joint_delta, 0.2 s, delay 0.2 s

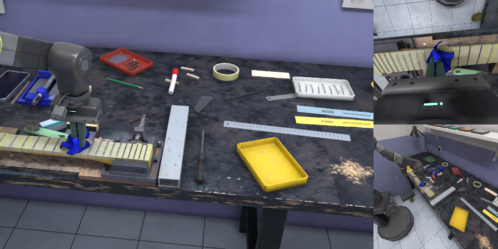R joints -12 41 79 1 60 -16, 593 49 80, 0 2 -100, -46 89 1, 3. Torso joints 466. Camera -53 -660 785, 70 43 -57, 54 -84 4

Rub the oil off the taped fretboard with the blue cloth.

R474487534488477532501
